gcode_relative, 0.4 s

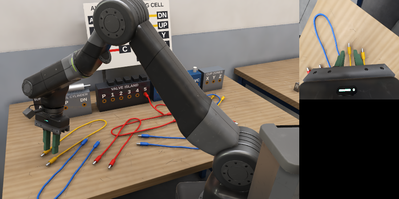R 303 541 59, -23 13 -97, 52 85 -1, 28. Base. Camera -433 259 642, 88 -6 -48, -6 -100 2

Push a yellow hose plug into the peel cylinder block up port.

G91 G1 X0.9 Y-0.2 Z-37.2 A0.2 B-0.5 C0.7 S0.0
